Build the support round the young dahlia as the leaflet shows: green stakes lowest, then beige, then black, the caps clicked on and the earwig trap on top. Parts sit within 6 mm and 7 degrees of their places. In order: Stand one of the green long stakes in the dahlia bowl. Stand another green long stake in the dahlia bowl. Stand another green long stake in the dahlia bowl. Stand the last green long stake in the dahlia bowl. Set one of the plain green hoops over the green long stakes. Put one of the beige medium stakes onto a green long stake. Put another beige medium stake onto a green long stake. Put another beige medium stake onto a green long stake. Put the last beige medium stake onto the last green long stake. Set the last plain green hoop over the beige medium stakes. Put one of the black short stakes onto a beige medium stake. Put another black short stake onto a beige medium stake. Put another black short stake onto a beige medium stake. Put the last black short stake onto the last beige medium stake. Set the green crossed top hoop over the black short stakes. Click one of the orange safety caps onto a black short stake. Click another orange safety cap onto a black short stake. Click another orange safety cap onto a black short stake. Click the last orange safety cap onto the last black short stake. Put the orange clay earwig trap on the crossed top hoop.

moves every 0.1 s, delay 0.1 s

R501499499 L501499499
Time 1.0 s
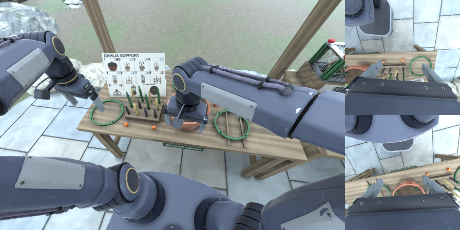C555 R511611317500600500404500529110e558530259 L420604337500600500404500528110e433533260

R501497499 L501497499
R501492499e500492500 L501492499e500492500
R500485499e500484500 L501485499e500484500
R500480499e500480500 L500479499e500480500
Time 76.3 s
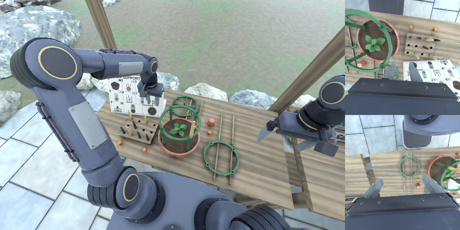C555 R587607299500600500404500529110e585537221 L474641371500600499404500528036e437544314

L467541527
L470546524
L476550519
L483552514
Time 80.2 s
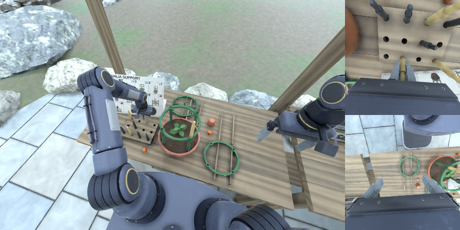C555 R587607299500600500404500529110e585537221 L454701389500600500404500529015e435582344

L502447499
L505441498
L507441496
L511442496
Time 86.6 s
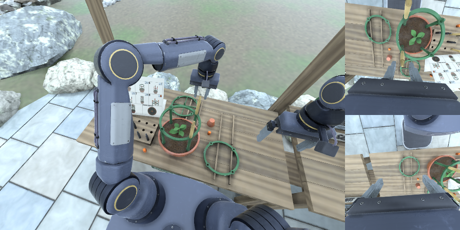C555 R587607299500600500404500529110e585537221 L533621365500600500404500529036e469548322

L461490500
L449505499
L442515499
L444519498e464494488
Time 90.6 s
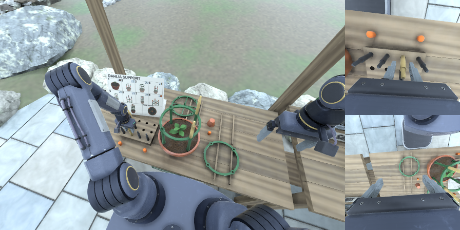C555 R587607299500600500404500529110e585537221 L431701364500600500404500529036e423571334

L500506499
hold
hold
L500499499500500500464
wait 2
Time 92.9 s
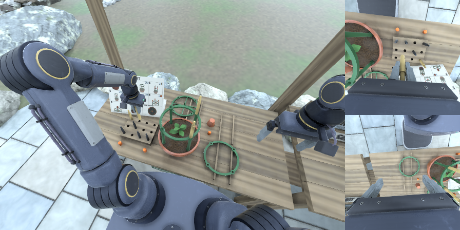C555 R587607299500600500404500529110e585537222 L452654368500600500404500529015e432545312

L549465508
L550466508e514499506
L549467508e515501509
L549467508e519502511
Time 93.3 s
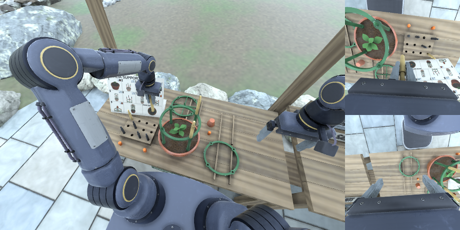C555 R587607299500600500404500529110e585537222 L473639372500600500404500529015e438543312

L546471507
L540477506
L530490504
L517504502
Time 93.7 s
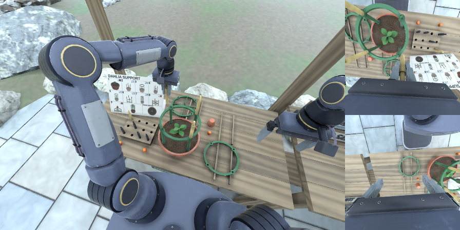C555 R587607299500600500404500529110e585537221 L495626375500600500404500529015e447544317

L507511500
L501512499
L499507499
L499502500
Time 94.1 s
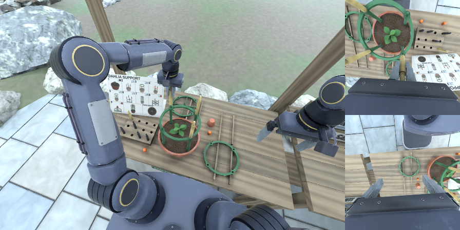C555 R587607299500600500404500529110e585537221 L498630375500600500404500529015e450545319

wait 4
L499500499
hold
hold
L499499499
hold
hold
L499500499
L499503499
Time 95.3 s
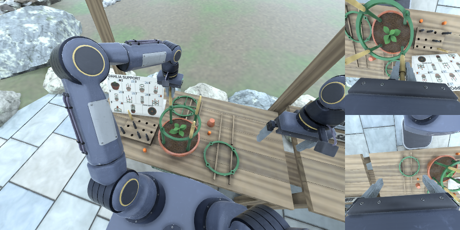C555 R587607299500600500404500529110e585537221 L498631376500600500404500529015e450546320

L499505499
L499505499
L499504499
L500504499
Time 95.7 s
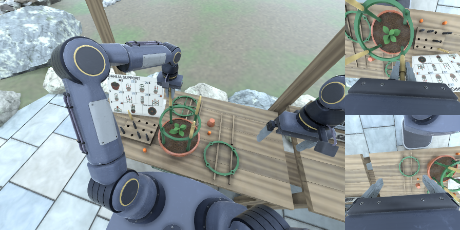C555 R587607299500600500404500529110e585537221 L498632376500600500404500529015e450546320

L500505499
L499505499
L499504499
L499504499
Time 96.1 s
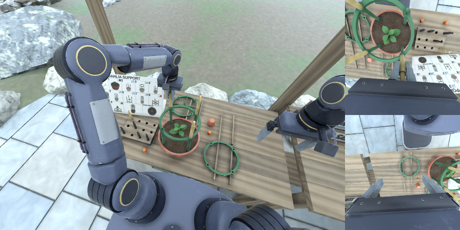C555 R587607299500600500404500529110e585537221 L498635376500600500404500529015e450546321

L499505499
L500505499
L500504499
hold
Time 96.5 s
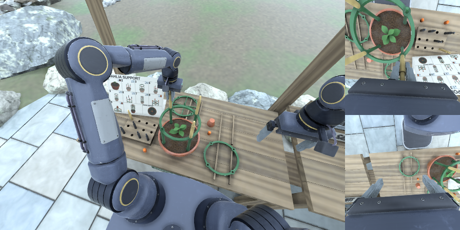C555 R587607299500600500404500529110e585537221 L498637376500600500404500529015e450547322

L499501499
hold
hold
L499499499
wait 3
L500500499500500500521
hold
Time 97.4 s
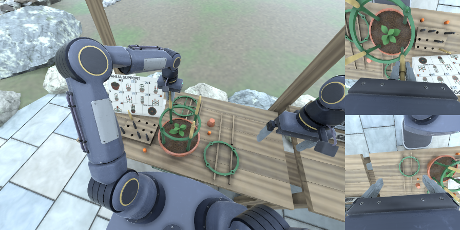C555 R587607299500600500404500529110e585537221 L498638376500600500404500529015e450547322

hold
hold
hold
hold
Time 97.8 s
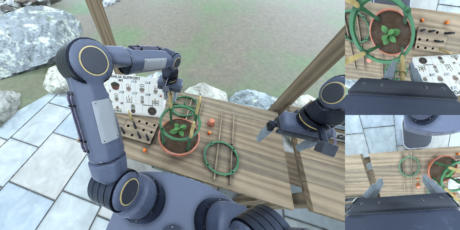C555 R587607299500600500404500529110e585537221 L498638376500600500404500529036e451547322

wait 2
L499486499
L499471499
L500457499
L498452500
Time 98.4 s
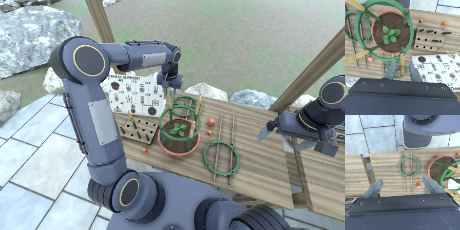C555 R587607299500600500404500529110e585537221 L498632376500600500404500528036e450546320

L489461502
L478477505
L463497510
L451513513
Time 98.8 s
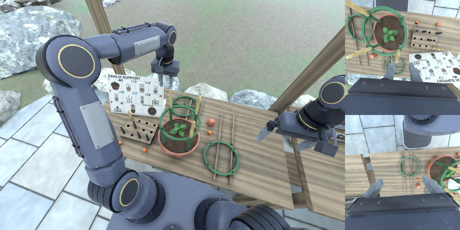C555 R587607299500600500404500529110e585537221 L491615378500600500404500529036e447543315

L447524514
L448527514
L448529514
L447530515
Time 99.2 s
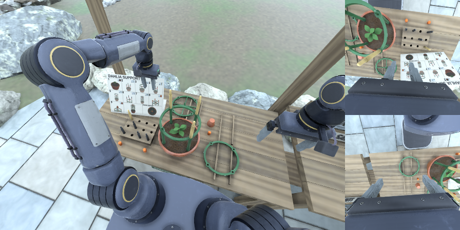C555 R587607299500600500404500529110e585537221 L469626385500600500404500529036e440544315

L448531514
L451532513
L454536512
L456540512
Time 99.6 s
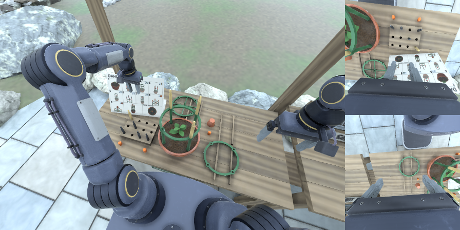C555 R587607299500600500404500529110e585537221 L449639390500600499404500529036e434550320

L460544511e483526519
L465548509
L473552507
L480554505
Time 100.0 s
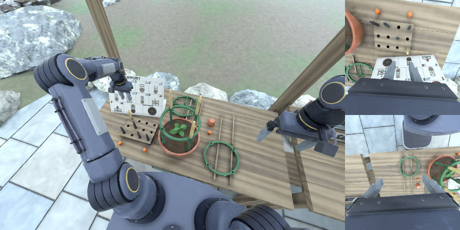C555 R587607299500600500404500529110e585537221 L430662396500600499404500529036e427561328

L488550503
L495542500
L499527499
L500517499
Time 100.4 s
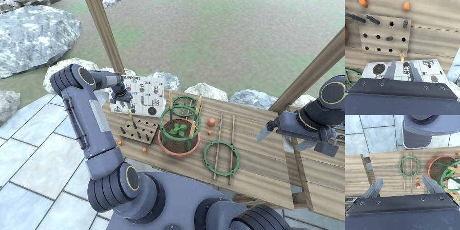C555 R587607299500600500404500529110e585537221 L425681397500600499404500529036e424574336

L501507500
hold
L500499499
hold
L500500499
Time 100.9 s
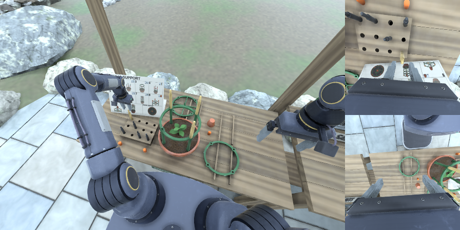C555 R587607299500600500404500529110e585537221 L425686398500600500404500529036e424576338

L501509499
L501519499
L500528500
L501531499
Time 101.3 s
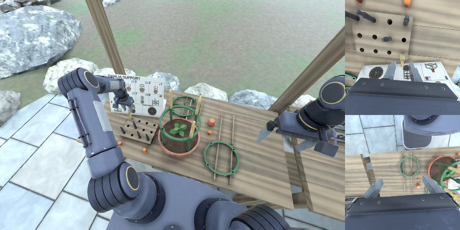C555 R587607299500600500404500529110e585537221 L425690398500600500404500529036e424579339

L501527499
L500521499
L500515499
L500511499
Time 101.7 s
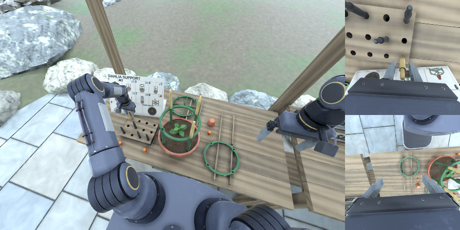C555 R587607299500600500404500529110e585537221 L425703398500600500404500529036e424588343

L500506499
hold
hold
L501499500500500500464
hold
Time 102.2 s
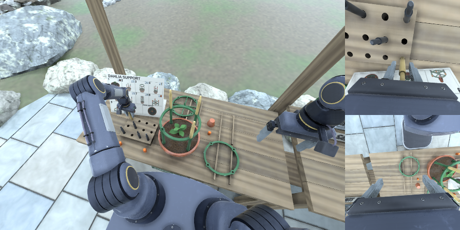C555 R587607299500600500404500529110e585537221 L425706397500600500404500529036e424590343

hold
hold
hold
hold
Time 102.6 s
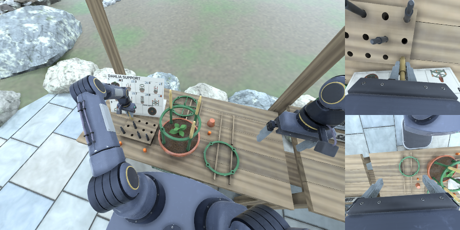C555 R587607299500600500404500529110e585537221 L425706398500600500404500529015e424590343

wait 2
L500486499
L500471498
L502456497
L505446494
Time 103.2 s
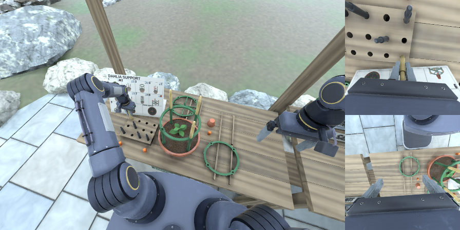C555 R587607299500600500404500529110e585537221 L425700398500600500404500529015e424586342

L511443490
L517444485e504458476
L522449479e505461474
L527452475
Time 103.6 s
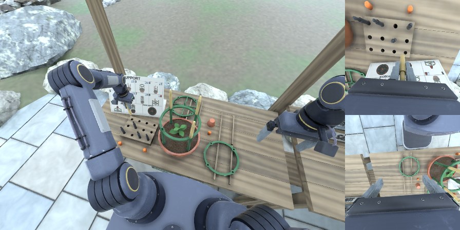C555 R587607299500600500404500529110e585537221 L429679395500600500404500529015e426567333

L531455471
L533460468
L536463467
L538466465
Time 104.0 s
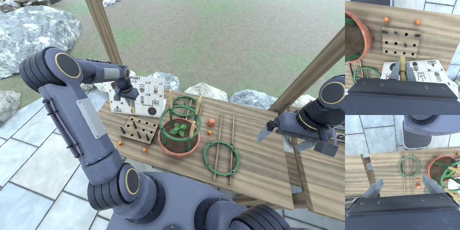C555 R587607299500600500404500529110e585537221 L442657382500600500404500529015e430551320

L539468464
L538471464
L540471463
L539472464
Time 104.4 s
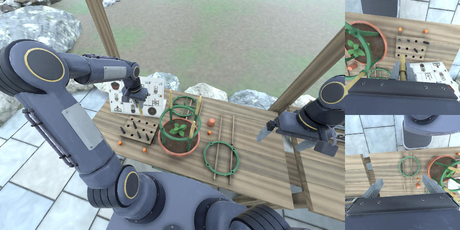C555 R587607299500600500404500529110e585537222 L459642366500600500404500529015e433541306

L539472464
L539473464
L537476466
L533481469
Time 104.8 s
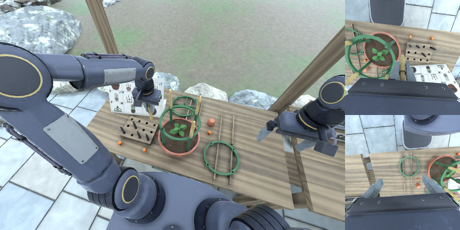C555 R587607299500600500404500529110e585537222 L476630351500600500404500529015e435536295

L523493479
L513505487
L505512495
L501513498
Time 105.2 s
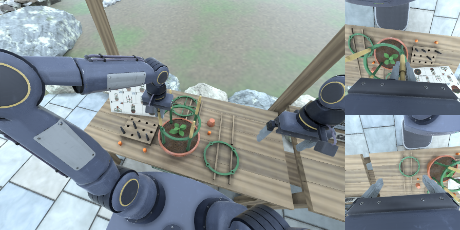C555 R587607299500600500404500529110e585537222 L487627341500600500404500529015e436535292

L500508499
hold
hold
hold
L499501500
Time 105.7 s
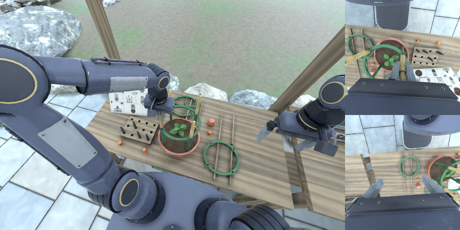C555 R587607299500600500404500529110e585537222 L487631340500600500404500529015e436535294

L499504501
L500505500
L500504499
L499504499
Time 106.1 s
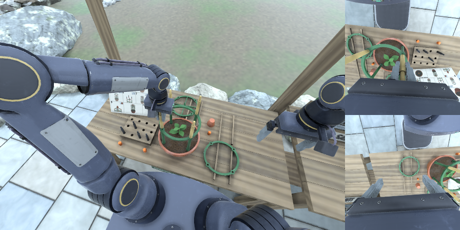C555 R587607299500600500404500529110e585537222 L487632341500600500404500529015e437535295

L499504499
L500504499
L500504499
L499504499
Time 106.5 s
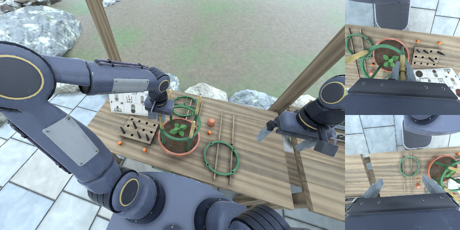C555 R587607299500600500404500529110e585537222 L487634341500600500404500529015e437535296

L499504499
L500504499
L500504499
L499504499
